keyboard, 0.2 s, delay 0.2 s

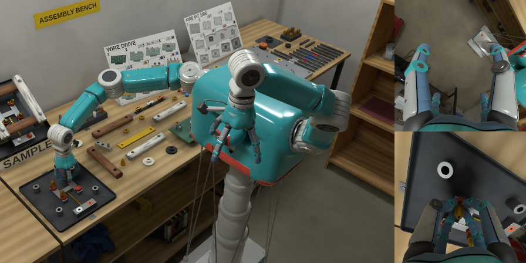R -437 1196 1193, 0 100 0, 48 0 -88, 13, tips 0 -16 123, 14 0 122, 0 11 122, -13 0 123. L 134 664 802, -1 100 0, -73 0 69, 126, tips 0 73 123, 73 0 123, 0 -73 123, -73 0 123. Base. Camera 1240, 4 62 79, 100 -6 0

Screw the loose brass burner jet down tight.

R> z5 thumb 0 -4 1 index 5 0 1 middle 0 5 1 ring -5 0 1
